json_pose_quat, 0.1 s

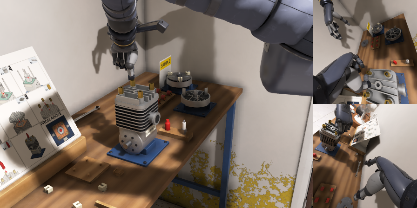R 601 -326 1092, 0 0 -100, 48 88 0, 96, tips 15 -12 123, 24 104 125, 7 106 125, -10 40 66, -21 39 59. L 495 -64 1024, 0 0 -100, -32 95 0, 12, tips 18 -28 107, 17 -67 108, 6 -43 74, -10 -40 66, -22 -39 60. Base. Camera 176 841 1380, 24 -88 -42, -97 -25 -1
{"right": {"position": [0.601, -0.326, 1.092], "rotation": [0.000, -0.248, -0.969, 0.002], "gripper": 0.096, "thumb": [0.015, -0.012, 0.123], "index": [0.024, 0.104, 0.125], "middle": [0.007, 0.106, 0.125], "ring": [-0.010, 0.040, 0.066], "little": [-0.021, 0.039, 0.059]}, "left": {"position": [0.495, -0.064, 1.024], "rotation": [0.001, -0.161, 0.987, -0.001], "gripper": 0.012, "thumb": [0.018, -0.028, 0.107], "index": [0.017, -0.067, 0.108], "middle": [0.006, -0.043, 0.074], "ring": [-0.010, -0.040, 0.066], "little": [-0.022, -0.039, 0.060]}, "base": [0.000, 0.000, 0.000]}

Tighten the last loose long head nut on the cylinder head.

{"right": {"position": [0.600, -0.326, 1.092], "index": [0.024, 0.105, 0.124]}, "left": {"position": [0.494, -0.064, 1.012], "rotation": [0.003, -0.207, 0.978, 0.000], "middle": [0.006, -0.044, 0.073], "ring": [-0.010, -0.040, 0.065]}}
